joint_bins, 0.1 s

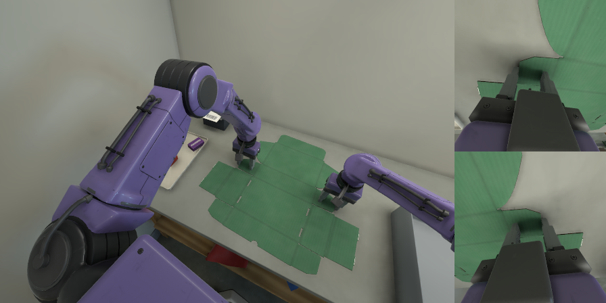R joints 91 13 62 63 -52 -76 64, 591 -70 18, 0 5 -100, 5 -100 -5, 47. L joints 117 8 4 79 5 -45 15, 572 263 18, 0 -5 -100, 5 -100 5, 47. Torso joints 748. Base. Head 34 49. Camera 116 44 661, 55 37 -75, 56 -83 0

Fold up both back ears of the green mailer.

131 118 123 121 132 117 136 122 130 115 123 128 127 124 139 122 128 128 128 128 128 128
